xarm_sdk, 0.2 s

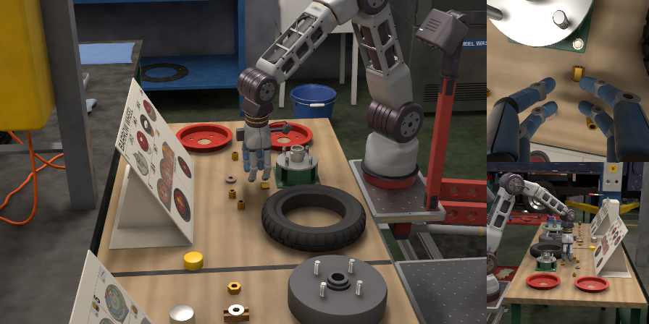R 746 221 48, 1 -10 -99, -15 98 -10, 30, tips 18 -23 147, 18 23 147, -18 22 147, -18 -23 147. Base. Camera 869 1739 866, -5 -89 -46, -100 6 -1
arm.set_servo_cartesian([745.7, 221.5, 48.5, -174.2, -0.6, -171.2])
arm.set_gripper_position(200)
arm.move_thumb(18.4, -22.9, 146.8)
arm.move_index(18.4, 22.7, 146.7)
arm.move_middle(-18.4, 22.0, 146.7)
arm.move_ring(-18.4, -22.7, 146.9)
base.move(0.0, 0.0, 0.0)

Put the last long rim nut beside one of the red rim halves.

arm.set_servo_cartesian([742.8, 231.3, 43.4, -179.6, 0.3, -177.6])
arm.move_thumb(18.4, -23.3, 146.9)
arm.move_index(18.4, 22.9, 146.8)
arm.move_middle(-18.4, 22.3, 146.8)
arm.move_ring(-18.4, -22.0, 147.0)
base.move(0.0, 0.1, 0.0)
